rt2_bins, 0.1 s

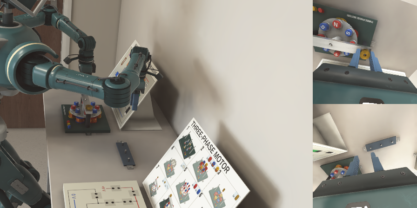R 434 -281 176, 0 0 -100, -39 -92 0, 36. L 391 67 115, 0 0 -100, 34 94 0, 27. Base. Camera -470 -1583 896, 56 72 -41, 82 -56 13

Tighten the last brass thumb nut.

0 128 128 128 128 128 128 172 128 128 128 128 128 85 255 128 128 128
